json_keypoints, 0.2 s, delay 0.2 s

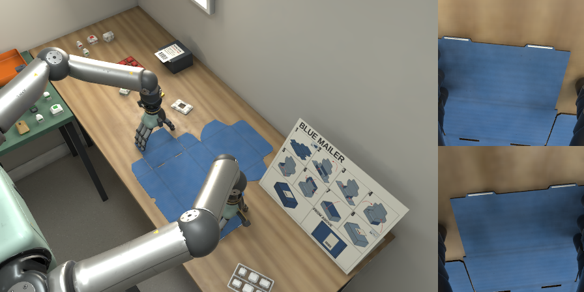R 613 -197 19, -7 0 -100, -100 2 7, 126, tips 0 -76 145, 23 74 147, 0 74 147, -23 74 147. L 623 262 19, -6 0 -100, 100 -1 -6, 126, tips 0 76 145, 23 -74 147, 0 -74 147, -23 -74 147. Base. Camera 235 -623 1200, 37 47 -80, 78 -62 0
{"right": {"points": [621.4, -197.5, 138.9, 686.2, -198.8, 14.2, 540.4, -196.1, 24.0], "thumb": [0.0, -76.0, 144.7], "index": [23.0, 73.7, 146.7], "middle": [0.0, 73.7, 146.7], "ring": [-23.0, 73.7, 146.7]}, "left": {"points": [629.5, 262.6, 138.7, 695.5, 261.3, 14.7, 549.7, 263.2, 23.1], "thumb": [0.0, 75.9, 144.8], "index": [23.0, -74.1, 146.5], "middle": [0.0, -74.1, 146.5], "ring": [-23.0, -74.1, 146.5]}, "base": [0.0, 0.0, 0.000]}

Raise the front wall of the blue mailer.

{"right": {"points": [617.1, -198.1, 137.6, 677.2, -199.2, 12.6, 538.5, -196.8, 23.3], "thumb": [0.0, -62.9, 148.7], "index": [23.0, 67.5, 148.7], "middle": [0.0, 67.5, 148.7], "ring": [-23.0, 67.5, 148.7]}, "left": {"points": [624.7, 263.4, 139.1, 686.5, 262.1, 14.8, 547.5, 264.0, 23.8], "thumb": [0.0, 63.7, 148.8], "index": [23.0, -67.6, 148.6], "middle": [0.0, -67.6, 148.6], "ring": [-23.0, -67.6, 148.6]}}
